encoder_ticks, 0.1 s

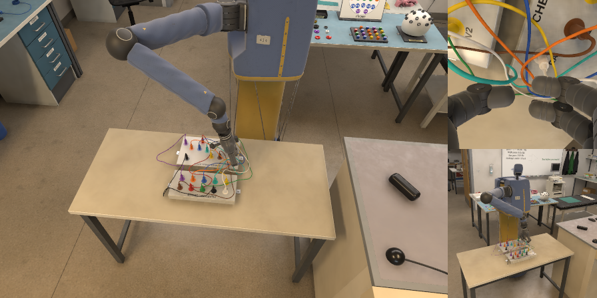R joints 105 47 -129 124 -49 0 -28, 584 -192 98, -4 24 -97, -99 -17 0, 16, tips 0 -20 159, 15 19 160, -15 18 160. Torso joints 728. Base. Camera 1490 -228 1249, -64 -1 -77, -1 100 0
3245,2580,582,3464,1490,2046,1732,16,0,-20,159,15,19,160,-15,18,160,728,0,0,2048

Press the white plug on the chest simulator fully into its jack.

3227,2585,596,3460,1484,2038,1726,16,0,-20,159,15,18,160,-15,19,160,726,0,0,2048
